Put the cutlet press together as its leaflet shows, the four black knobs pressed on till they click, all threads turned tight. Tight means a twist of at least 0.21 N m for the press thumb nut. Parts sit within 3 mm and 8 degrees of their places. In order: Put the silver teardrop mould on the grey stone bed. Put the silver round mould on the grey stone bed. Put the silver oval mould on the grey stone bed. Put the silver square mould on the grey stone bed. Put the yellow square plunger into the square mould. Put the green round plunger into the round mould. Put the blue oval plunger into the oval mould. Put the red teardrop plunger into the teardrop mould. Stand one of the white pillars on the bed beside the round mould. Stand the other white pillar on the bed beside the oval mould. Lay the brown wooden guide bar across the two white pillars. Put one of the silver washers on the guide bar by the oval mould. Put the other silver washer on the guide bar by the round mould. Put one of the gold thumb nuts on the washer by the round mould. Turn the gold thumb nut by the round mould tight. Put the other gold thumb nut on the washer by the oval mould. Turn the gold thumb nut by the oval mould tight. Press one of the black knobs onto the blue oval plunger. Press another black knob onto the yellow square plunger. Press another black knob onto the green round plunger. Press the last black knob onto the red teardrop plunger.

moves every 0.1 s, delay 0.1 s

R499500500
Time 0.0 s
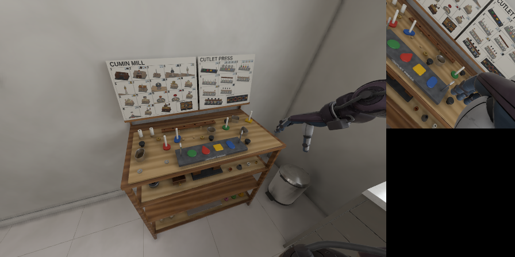C536 R582572332500600500465500594081t513490603i518589604m503590605r489590602l476588586e595508248 E479536

E490498
E466493
E432485
E399478
E376473
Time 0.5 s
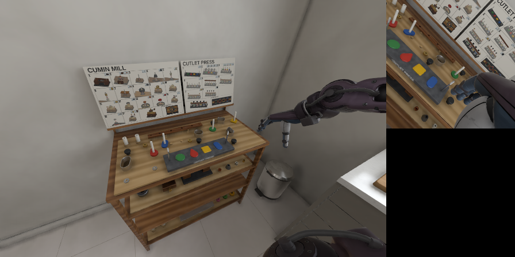C534 R565573343500600500450500587081t513490603i518589604m503590605r489590602l476588586e591508262 E470534

E368471
E378473
E403478
E439487
hold
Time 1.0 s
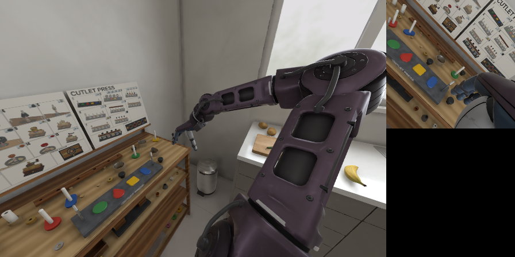C526 R484576358500600500408500540081t513490603i518589604m503590605r489590602l476588586e554511309 E433526

hold
hold
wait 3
R499499499
R499497499
R499493499e500494501
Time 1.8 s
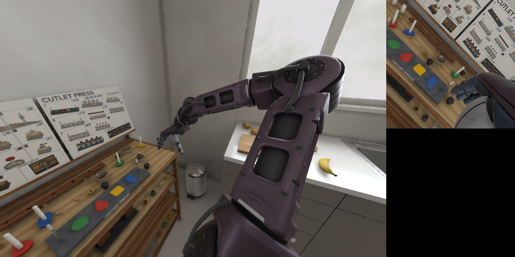C526 R479576357500600500407500536081t513490603i518589604m503590605r489590602l476588586e551511311 E431526

R499487499e500487501
R499482499e500481502
R499478499e500479501
R499473499e500478500
R499471499e501477499
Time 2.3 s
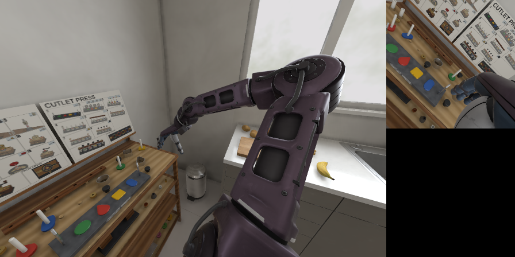C526 R479575357500600500407500536081t513490603i518589604m503590605r489590602l476588586e551511311 E431526

R499473499e501477500
R499476499e500477501
R499477499e500478501
R499478499e500479501
R499477499e501479501
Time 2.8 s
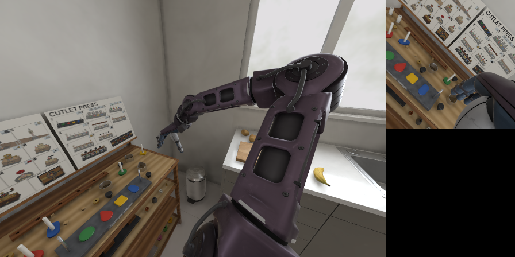C526 R479574357500600500407500536081t513490603i518589604m503590605r489590602l476588586e551511310 E431526

R499478499e500479502
R499477499e500478501
R499478499e500479501
R499478499e500479501
R499478499e501480501
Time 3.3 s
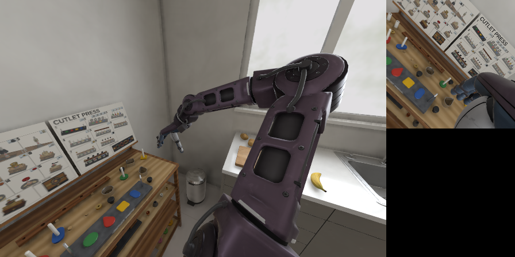C526 R479574357500600500407500536081t513490603i518589604m503590605r489590602l476588586e551511310 E431526

R499478499e501479502
R499476499e500478501
R499478499e500478501
R499478499e500479501
R498478498e500479502
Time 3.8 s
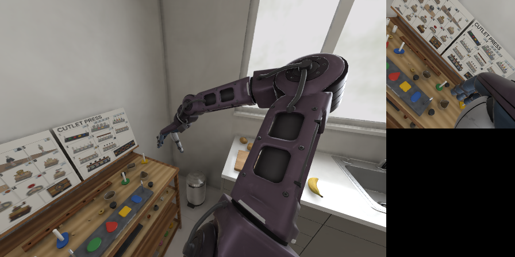C526 R479574357500600500407500536081t513490603i518589604m503590605r489590602l476588586e551511310 E431526

R498477499e500478501
R499478499e500479501
R499479499e501480501
R499478499e501480501
R499480499e500480502
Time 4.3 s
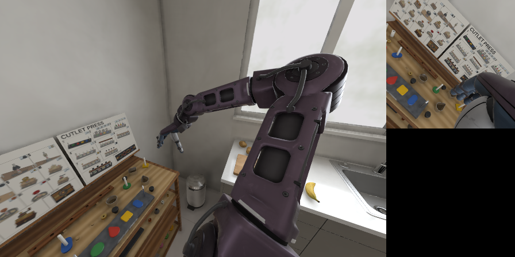C526 R479574357500600500407500536081t513490603i518589604m503590605r489590602l476588586e550511310 E431526

R499484499e500480503
R499490498e500486503
R499495499
hold
hold
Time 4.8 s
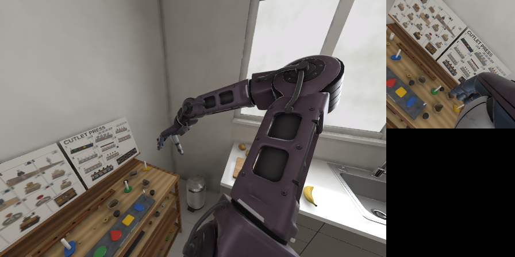C526 R479576357500600500407500536081t513490603i518589604m503590605r489590602l476588586e550511311 E431526

hold
hold
B501498502
B503493506
B506485514
B509476521
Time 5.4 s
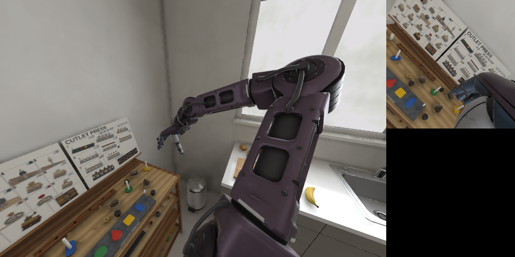C526 R479575358500600500407500536081t513490603i518589604m503590605r489590602l476588586e550512313 E431526

B512468528
B515461534
B518455540
B519451544
B521448547
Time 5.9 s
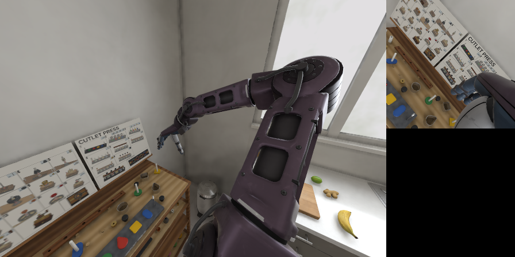C526 R479576358500600500407500536081t513490603i518589604m503590605r489590602l476588586e551512308 E431526

B522446548
B523445549
B522445550
B521447548
B520450545
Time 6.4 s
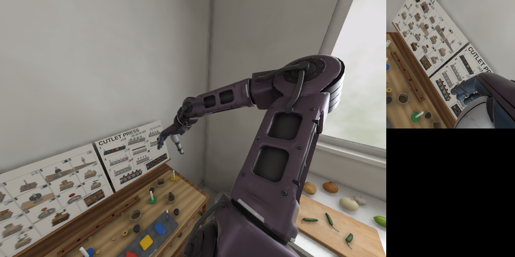C526 R479576357500600500407500536081t513490603i518589604m503590605r489590602l476588586e550511310 E431526

R498499497 B519454541
B516460536
B513466530
B510474523
B507481517
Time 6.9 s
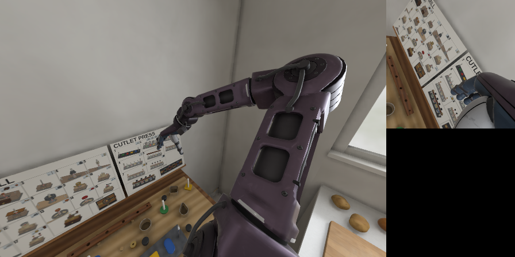C526 R479576356500600499407500536081t513490603i518589604m503590605r489590602l476588586e551511307 E431526

B504490509
hold
hold
hold
hold
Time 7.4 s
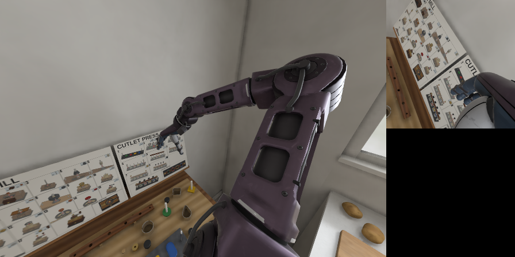C526 R479575357500600500407500536081t513490603i518589604m503590605r489590602l476588586e550511311 E431526

hold
hold
hold
hold
hold
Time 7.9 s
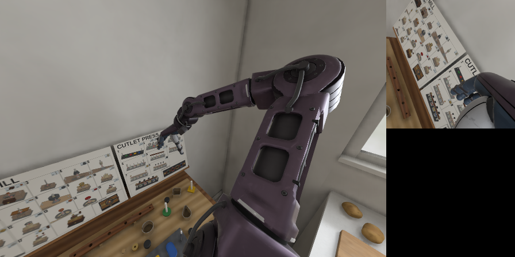C526 R479576357500600500407500536081t513490603i518589604m503590605r489590602l476588586e550511311 E431526

hold
hold
E509506
E532526
E566553
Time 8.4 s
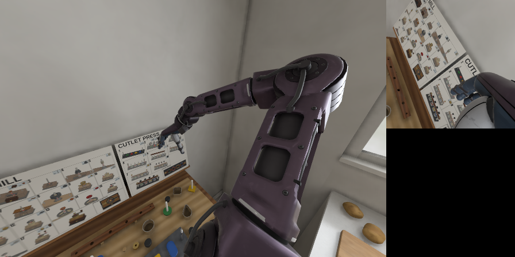C527 R483575358500600500408500539081t513490603i518589604m503590605r489590602l476588586e553511309 E433527

E598579
E617594
E616594
E596578
E562550
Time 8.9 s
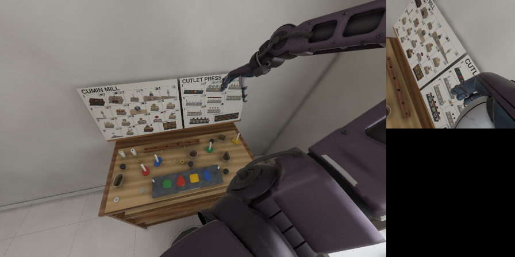C552 R552567352500600500441500581081t513490603i518589604m503590605r489590602l476588586e586502275 E464552

hold
hold
hold
hold
hold
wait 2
